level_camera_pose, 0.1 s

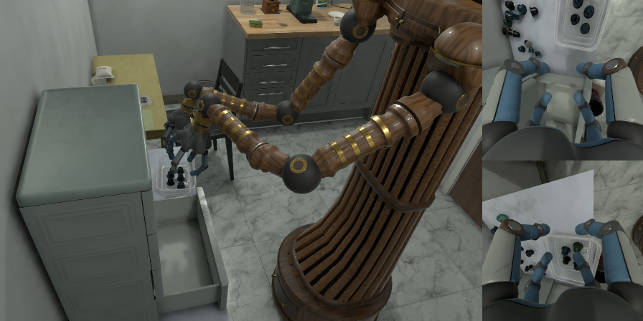R -226 1065 1374, -29 95 -11, 73 14 -67, 75, tips 0 -47 179, 47 0 179, 0 47 179, -47 0 179. L -153 927 1079, -34 94 1, 45 16 88, 80, tips 0 50 179, 50 0 179, 0 -50 179, -50 0 179. Camera 1909, 5 64 77, 100 -7 0
R444766594471595489573514433075t500500500i500500500m500500500r500500500 L462732520466594501545516588080t500500500i500500500m500500500r500500500

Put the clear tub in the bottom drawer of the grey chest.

R443768593471595489573515433075t500500501i501500500m500501500r499500500 L456739526463593502548518586080t500500501
